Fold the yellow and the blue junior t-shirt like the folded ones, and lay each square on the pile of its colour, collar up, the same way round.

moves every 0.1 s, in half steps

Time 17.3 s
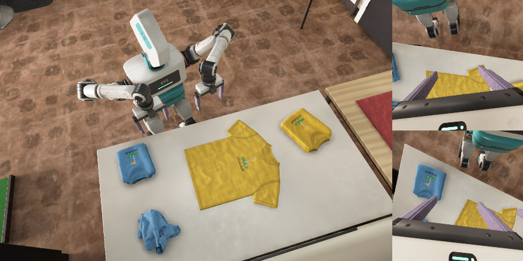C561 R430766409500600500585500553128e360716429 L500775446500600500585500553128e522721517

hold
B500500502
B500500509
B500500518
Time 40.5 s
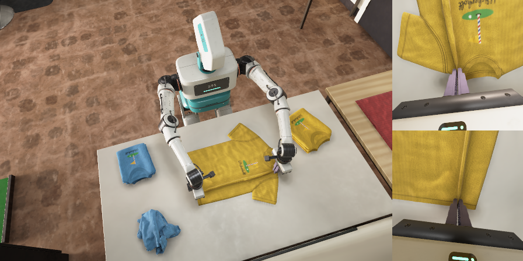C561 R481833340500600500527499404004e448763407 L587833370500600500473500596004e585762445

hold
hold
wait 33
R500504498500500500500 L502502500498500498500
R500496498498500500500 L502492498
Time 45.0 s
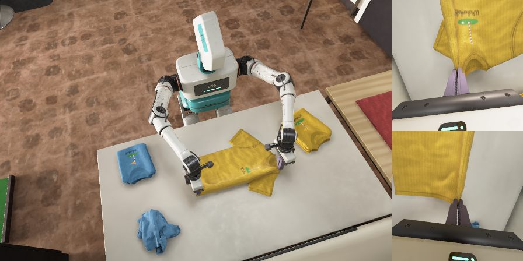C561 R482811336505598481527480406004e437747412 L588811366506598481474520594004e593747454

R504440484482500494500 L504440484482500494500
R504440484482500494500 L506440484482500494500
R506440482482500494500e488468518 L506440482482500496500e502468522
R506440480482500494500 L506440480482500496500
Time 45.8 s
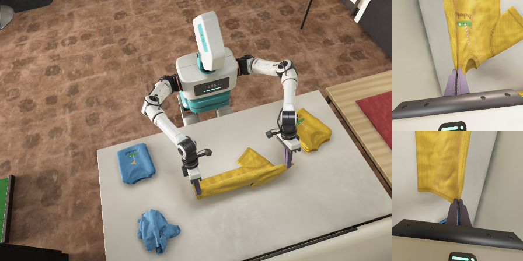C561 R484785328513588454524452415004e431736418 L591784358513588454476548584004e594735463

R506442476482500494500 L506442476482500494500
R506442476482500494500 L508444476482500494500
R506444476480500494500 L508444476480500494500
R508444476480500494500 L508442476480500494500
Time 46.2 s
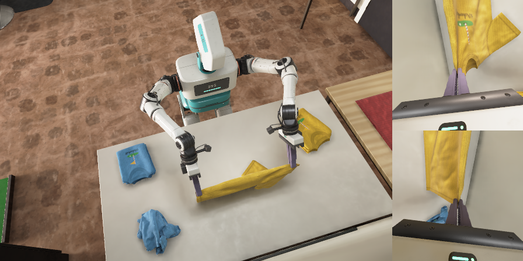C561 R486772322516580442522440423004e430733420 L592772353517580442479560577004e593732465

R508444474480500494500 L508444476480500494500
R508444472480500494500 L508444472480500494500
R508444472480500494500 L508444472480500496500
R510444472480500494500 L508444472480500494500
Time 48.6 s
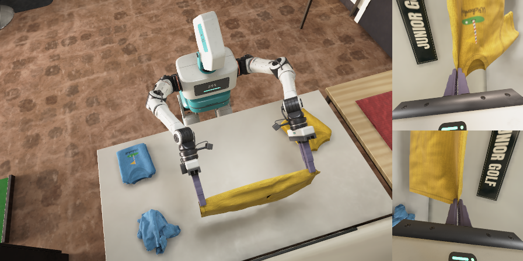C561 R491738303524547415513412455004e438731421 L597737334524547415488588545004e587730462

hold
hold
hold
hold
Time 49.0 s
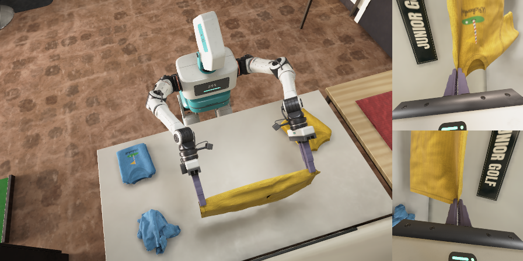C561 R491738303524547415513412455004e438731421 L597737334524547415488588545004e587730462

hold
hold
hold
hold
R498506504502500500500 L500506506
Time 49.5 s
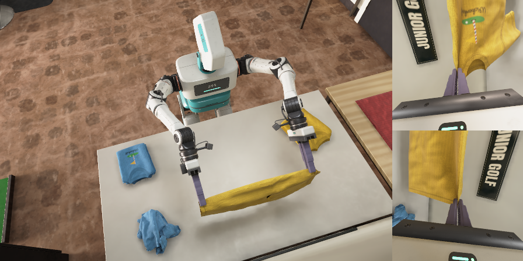C561 R491738303524547415513412455004e438731421 L597737334524547415488588545004e587730462

R494512512 L500514512502500502500
R490522522504502502500 L498524520504500502500
R486530534506502502500 L492534532506500502500
R486536546508500502500e446488516 L490538544508498502500
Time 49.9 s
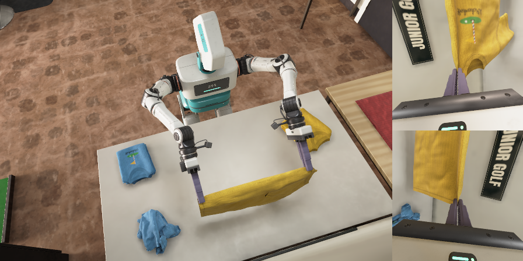C561 R490743308523550416513413452004e431729423 L596743338523550416487587548004e591728467

R482534554508500502500e442492518 L486536554508498502500
R482534558508500502500 L482536558510500504500e536496542
R482536560510500502500 L482534560510500504500
R484538556510500504500 L484536558510500502500
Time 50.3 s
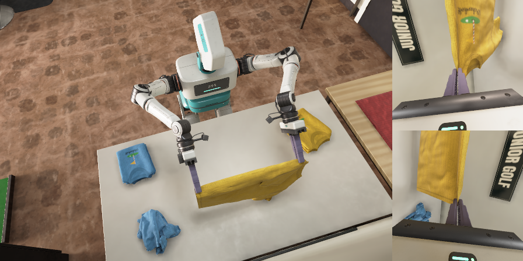C561 R486750321523555420515416447004e419726428 L593750351523555420485583553004e598726476

R484542554510500504500e458510508 L484540554510500502500
R484544552510500502500 L486546552510500504500
R484548550510500502500 L484550550510500504500e526508526
R486546550510500504500 L484548550510500502500e530516520
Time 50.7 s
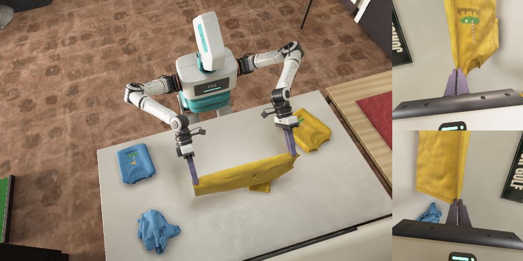C561 R483760333521561423516421442004e410728431 L589760363522561424483579558004e604726483

R486548548510500504500 L486548550510500502500
R486550548512500504500e468520502 L486550548510500504500
R484550548512500502500e468526498 L486548548510500504500
R484550548510500502500 L486548548512500504500
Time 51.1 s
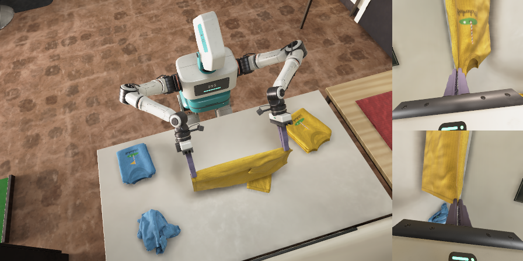C561 R480771343520567428518426436004e403731432 L586771373520566428482575564004e609729488

R486550548510500504500 L486550548512500502500
R486550546512500504500 L486552548512500502500
R486552546512500504500 L486552546512500504500e522522508
R486552546512500504500 L486552544512500504500e524526506
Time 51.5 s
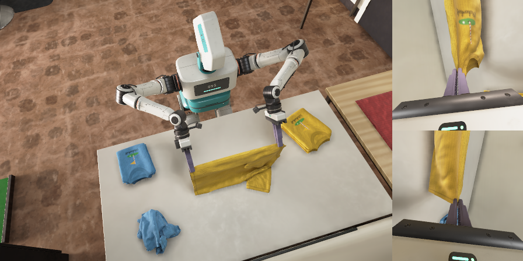C561 R476782354519573434520431430004e398734434 L583782384519573434480569570004e613732491

R488552546512500504500 L488554544510500504500e516518508
R486552546512500502500e480524496 L486554546510500504500
R486552544510500502500e478530494 L486552546512500502500
R486554544510500504500 L486552544512500502500
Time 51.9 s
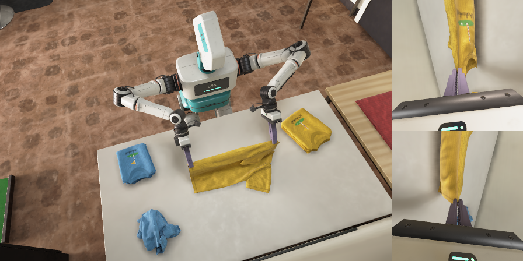C561 R474794364517578440521437425004e393738434 L580794394517578440479563575004e616735493

R488554544512500504500 L488554544512500504500
R488552546512500504500 L488552546512500504500
R486552546512500504500 L486552546512500504500
R486552546512500502500 L486552546510500504500
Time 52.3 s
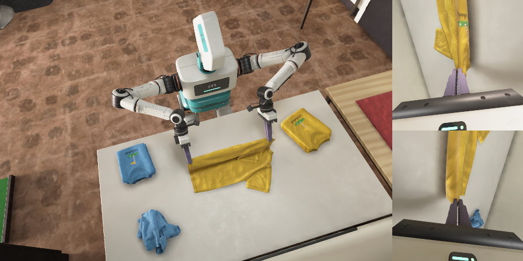C561 R471805374515583446523444420004e390742434 L578806404515583446477556580004e619738494

R486552546512500502500 L486552546510500502500e516526500
R486550548510500504500e488524496 L486548548512500502500e514528498
R486548548510500504500e488528494 L486548548512500504500e510520502
R484546550512500504500e490520498 L486548548512500504500
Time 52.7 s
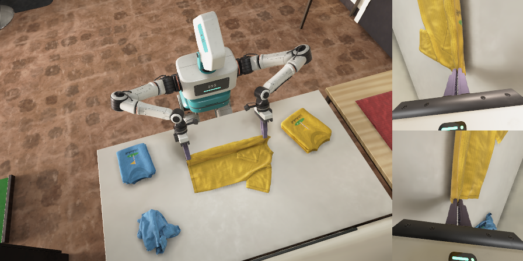C561 R468817385513587453524451416004e387747434 L575817415513587453476549584004e622743495

R486544550514500504500 L486546550512500504500
R484544552514500504500 L484544552514500504500
R484544552516500504500 L484542552516500504500
R486538548514500504500 L484536548514500504500
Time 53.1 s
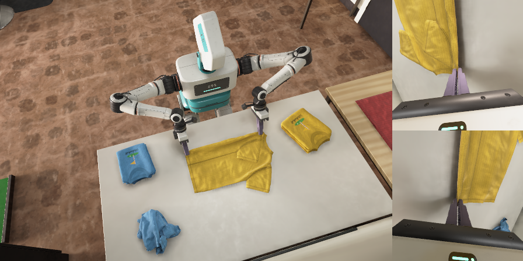C561 R465826396511592462525461411004e385750434 L571827426511592462475539588004e623745495

R488532542512500504500e494522496 L488530542512500504500e510526498
R492520530510500504500e494522496 L492522530510500502500e512524496
R494512518e498510498 L494514518506500502500e504510498
R496506508504500500500 L496506508
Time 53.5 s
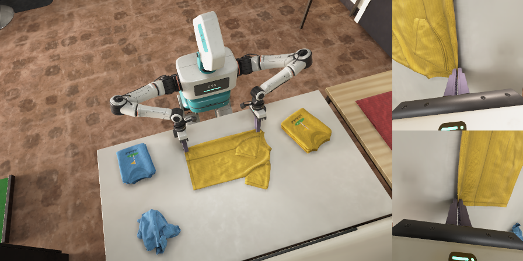C561 R463831403509595468526467409004e384754434 L569832433509594468474533591004e624749494

hold
R500502500
hold
hold
hold
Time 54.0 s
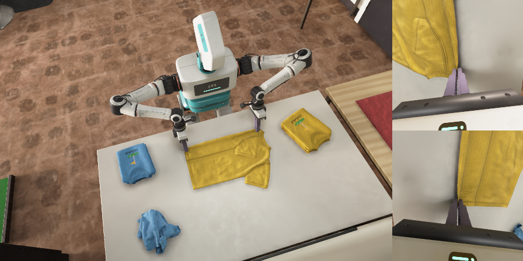C561 R463831404509595469526468409004e383754434 L569832433509595468474533591004e624749494

R500498502500500500514 L500500502502500500514
R500496502500500500526 L500498502500500500526
R500494502502500502500 L500494502502500500500
R498492504504500502528 L500492504504500500530
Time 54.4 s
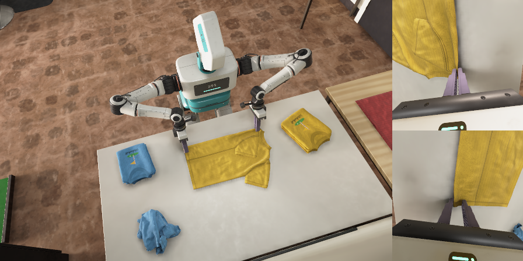C561 R463830404508595470526469409034e383754434 L569831434509595470474531591016e624749495

R498490504506500502500 L498490504506500502500
R498490506508500502500 L498488506508500502500
R500492506 L498492506506500502500
R498494506504500502500 L498494506504500502500
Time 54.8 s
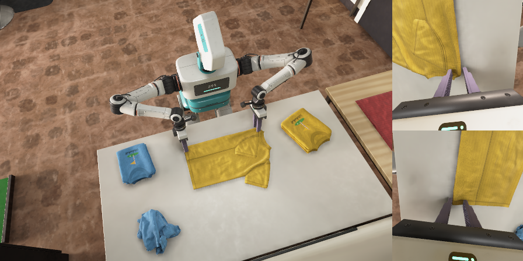C561 R462829405507596474526473407034e384753434 L569829435507596474474527593034e624748495

R498492508506500502500 L498490508506500502500
R498484508508500502503 L498484508508498502503
R498468504508500502500 L498470504506496502500
R500452498506500502505 L498454498504492504506
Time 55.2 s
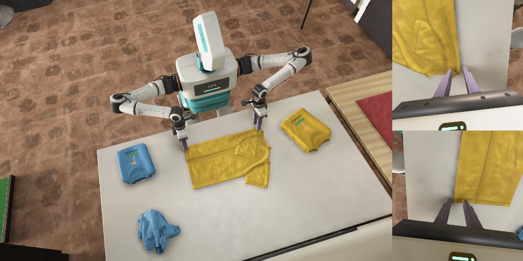C561 R462823407506598480526479406039e384751434 L568823436506598479471522593040e624747495

R504436492504500502500e510472506 L498436490502486504500
R506426484504500502500e514468506 L498426482500480504500e484468502
R506444480504500500500e514476500 L498440478498476506500e484470500
R506472480504500500500 L498462476496474506503
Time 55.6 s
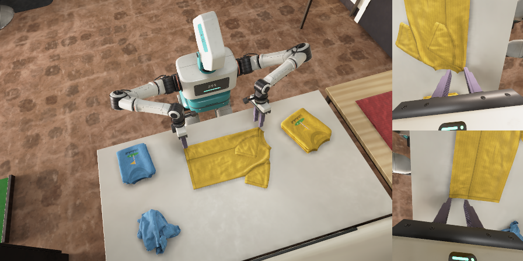C561 R463810403505598483527482405039e387746435 L568810433505598479456521587043e621741496

R506486476504500502500 L500476472496472506500
R506490474504500502503 L500480470496470508500
R508490474 L500480466494470508500
R510490472502500500504 L500480464494470506504
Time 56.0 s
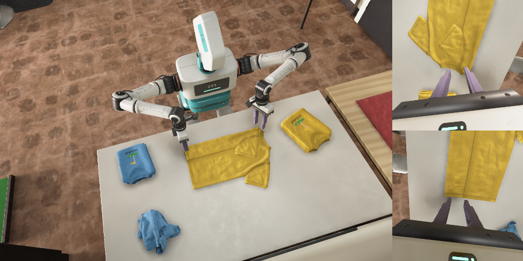C561 R465807397504599485527485405039e390744433 L568805426505597477436521574047e619738494

R510490470504500502500 L500482462494470506500
R510492468504500502505 L500484460494470508500
R510492466 L502484456494470508500
R510494462502500500500 L502484454494472508504e480484480
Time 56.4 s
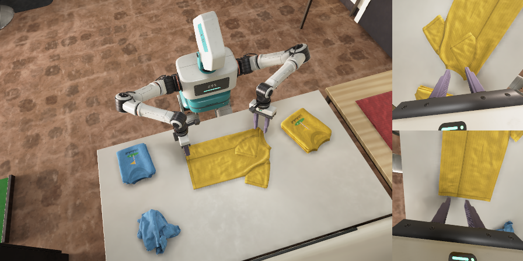C561 R467806390503599488527488405044e395743429 L568801416505597474420519556051e616736490

R512494460502500502500 L502486450494472506500
R514494460502500502500 L502488448494470506500
R514496458504500500500 L502490444494470508500
R514496454504500500503e534494484 L502490442494470508503
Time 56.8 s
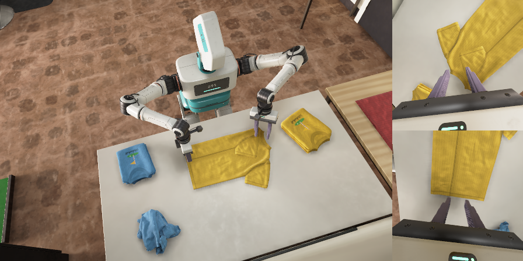C561 R470805381503600492527491404044e402742425 L568799404506596472408516536054e611733484

R514496454 L504490440494470506500
R516496452502500502504 L504492436494472506500
R516498448 L502494432494472508500
R518498446502500500504 L504494430494470508504
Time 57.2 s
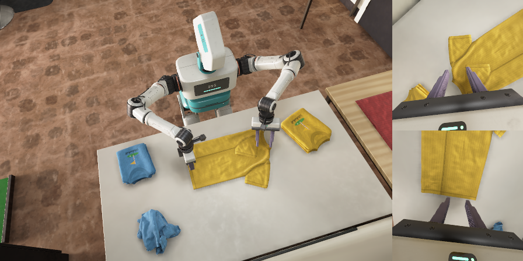C561 R473804369502600494527494404049e411742420 L568797390507595470402511513058e605733475

R518498446502500500500 L504494428494470506500e462498458
R518498444502500502500 L503496426492472506500e460500456
R516500446502500502500 L504498430494474506500
R514500454 L506498438494478506500
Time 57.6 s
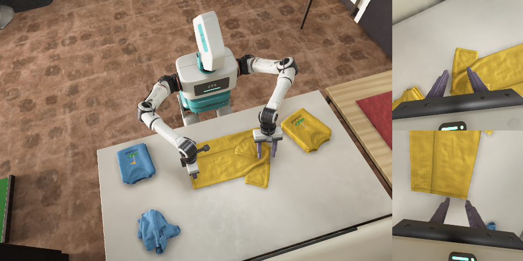C561 R477804358501600497527497404049e423744415 L569796374508595469401506492058e596734465

R510500466500502500500 L502498456496484504500
R506500480 L500500474496490502500
R504500490500500500500 L500500488
hold
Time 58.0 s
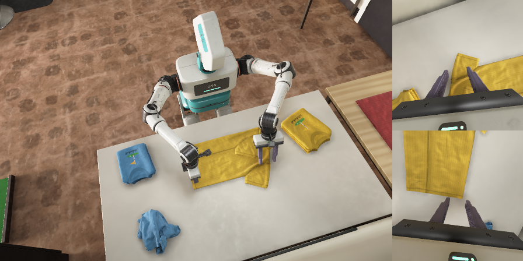C561 R478804354501600497527497404049e429746413 L569796369509594467401504485058e592735461

hold
hold
R498504498 L500506494
R498512494500500500496 L500516486500498500497
R500524490 L500530474500494502500
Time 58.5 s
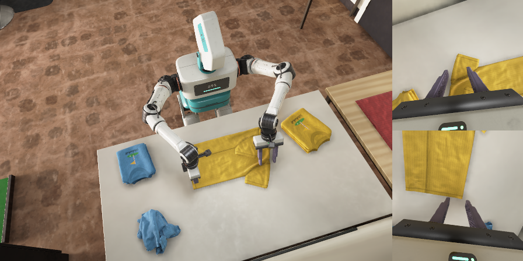C561 R478805353501600497527497404049e429746413 L569798368509594467401504485058e591736460

R500534488502500500491 L502542464500494502500
R500542488 L500556458500492502500
R500548486502500502492 L500562456500492502500
R500550488 L500562458500492504492
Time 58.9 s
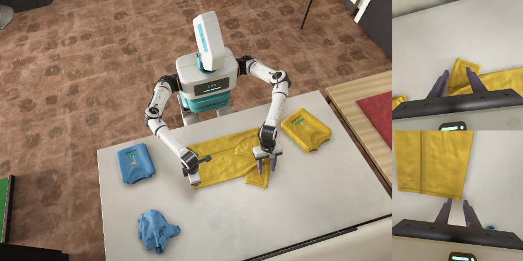C561 R477814350500600499527499404036e431751411 L569809359509594468402503479055e586744452

R500552492502500500496 L502562460498490504489
R498552494502500500500 L502562464498492502500
R498550496 L502562470500494502500
R502546500 L502556476
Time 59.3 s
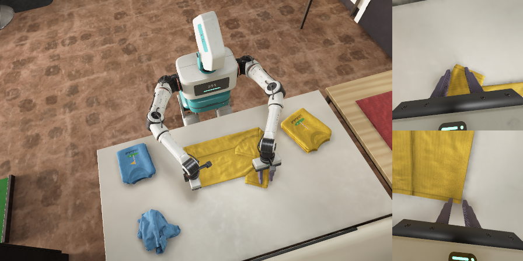C561 R477825349500600500527500404032e432756409 L570823351509595469404500473044e581755445

R500540500 L502546482
R500528500e500506498 L502532490
R500518500 L500520494
hold
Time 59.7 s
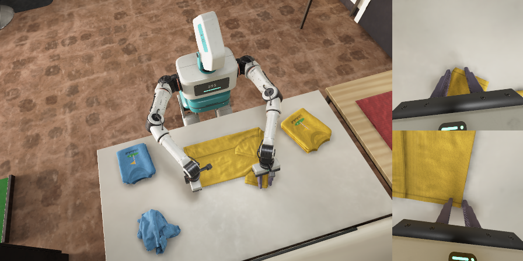C561 R478832349500600500527500404032e431758408 L570831348508595469404500473044e579760443

L500502500
hold
L502500500500498500497
L502500500500498500496
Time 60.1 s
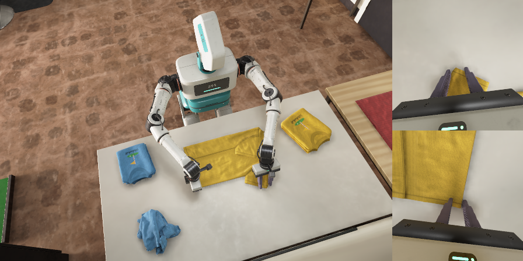C561 R477832349500600500527500404032e431759408 L570831348509595469404500472044e579760443

L500500500500500500508
hold
R500504500 L500502500
R500506500 L500504498
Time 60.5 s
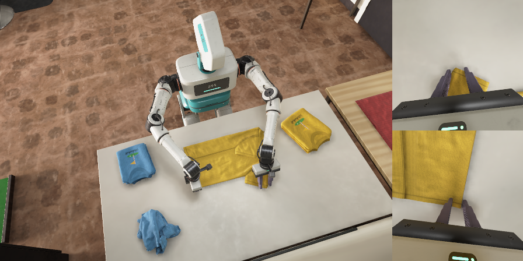C561 R478832349500600500527500404032e431759408 L570832348509595469404500472042e579760443

R500508500 L500506498
R500508500
R500506500 L500502500
R500508500
L500504498
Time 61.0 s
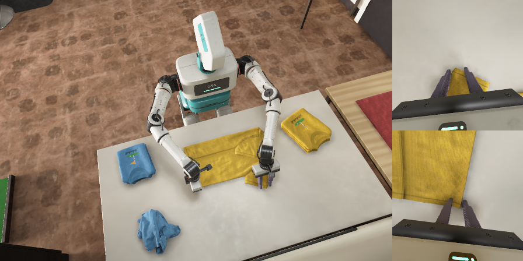C561 R477833349500600500527500404032e431759408 L570832348509595469404500473042e579761442

R500508500502500500493 L500504498500500500492
R498508502 L500504498
R498508506500500500487 L500504498500500500490
R498508506 L500506500500500500492
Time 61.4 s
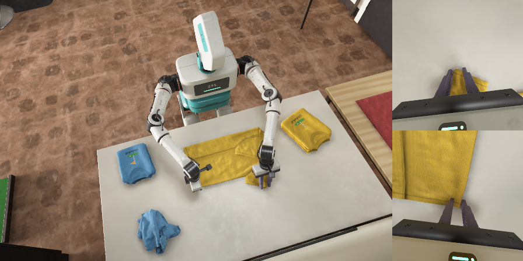C561 R477833350500600501527500404019e431759408 L570832348508595469404499472032e579761442

R498508504500500500494 L502506500500500500490
R498508506 L502506498500500498490
R498510506500500500495 L502508498502500498490
R496510506 L500508500502500500494
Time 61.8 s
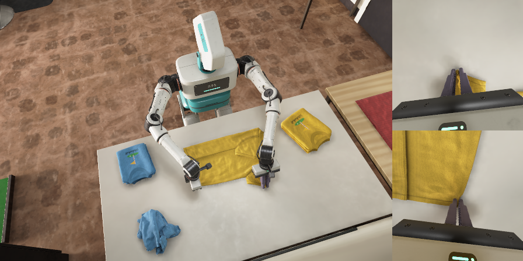C561 R477833351500600500527500404006e429759408 L570832348509594468404500473012e578761442

R496510506500500500495 L502508500500500500494
R496510508 L502508500500500500495
R498510506
R498508504
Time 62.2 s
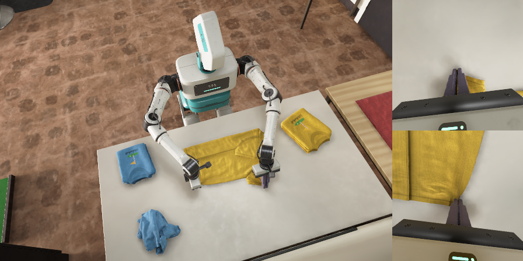C561 R477833352500600499527499404003e428758409 L570832348508594468404499473004e579761442

hold
L502510500502500498490
hold
hold
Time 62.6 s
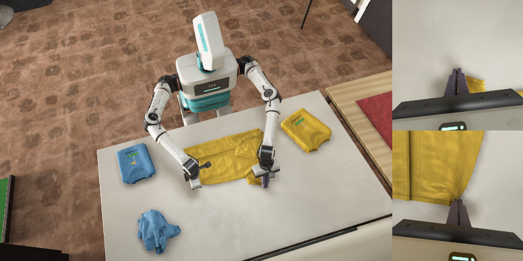C561 R477833352500600499527499404003e428758409 L570832348509594468404500473003e578761442

L502504500
R498504502500500500500 L502498504
R496498502496500500500 L500486508
R496490504492500498500 L498472514498500500500
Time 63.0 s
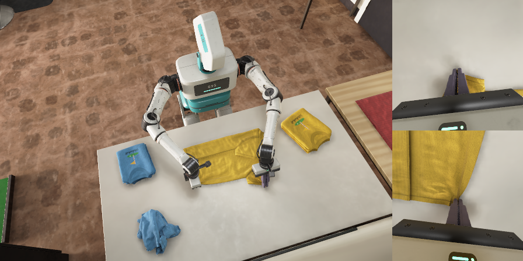C561 R476833352501600497527497404003e426757409 L570830349509595469404500473003e579760443

R498484506488500496500 L496462522
R498480506488500496500 L492456528498500500500
R496482508488500498500 L490456532498500498500
R496482510488500496500 L490456538
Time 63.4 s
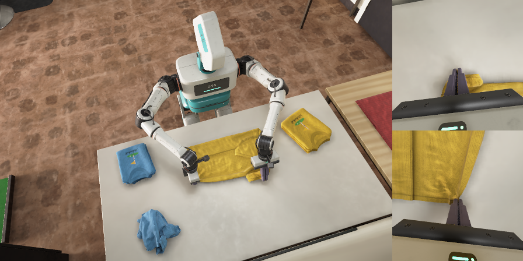C561 R476829354503599488527488404003e419754412 L568821356510594466404500473003e585751448

R496484514486500496500 L488452546498500500500
R494482518486500496500 L484448554496500500500
R494482520488500496500 L482448562
R492486520488500496500 L482452566498500498500
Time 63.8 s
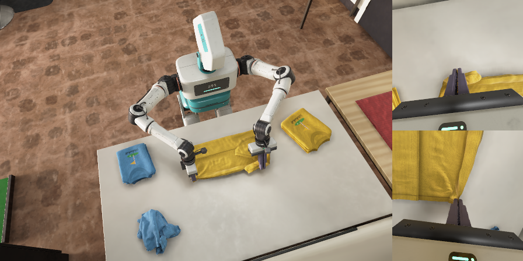C561 R475825358506597478526477406003e411750416 L565809368510592463404500473003e592740457

R492490522488500496500 L482460566498500498500
R494490522488500496500 L480470566498500500500e518460546
R494494520486500496500 L480484564498500500500
R492498518486500496500 L482496562496500498500
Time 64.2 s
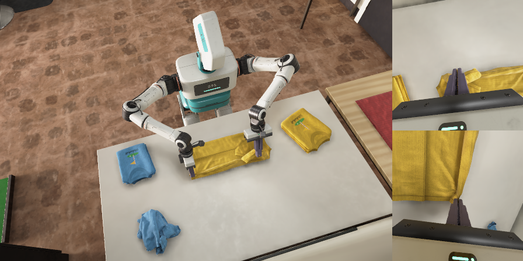C561 R473823363509594467525466409003e403749420 L561804383511591460404500473003e597731468

R492504518488500496500 L482510564496500498500
R494506520488500496500 L480522564496500498500
R494508520488500498500 L482532564
R494508520488500498500 L482538564498500500500
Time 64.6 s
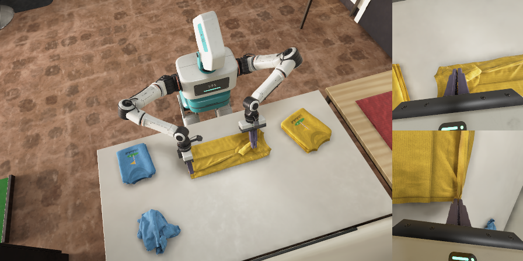C561 R472825367511590459525457413003e397750424 L557809397513590457404500473003e600728475

R496510518488500496500e480502514 L482542560496500500500
R494512518488500496500e480502514 L482544558496500498500e498490512
R494512516488500496500 L484544552496500498500e494490506
R496512516490500496500 L486542546496500498500
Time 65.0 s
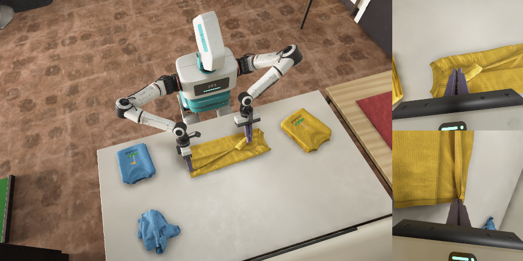C561 R471827371514586450523448418003e392751427 L553819409513588454404500473003e601727478

R496514516492500498500 L490542542
R496516514492500498500e486522502 L490542538
R496514510492500498500e484526502 L490540532500500500500
R496514508494500498500e488522502 L492534526
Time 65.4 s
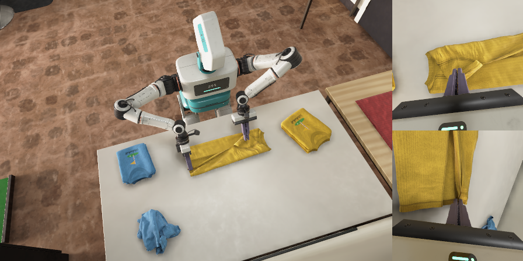C561 R470830374515582445522443421003e389755428 L551828417514587453404500473003e599727475

R498510506e494514500 L496524516
R500506504498500500500 L498516510
L498508504500500500500
hold
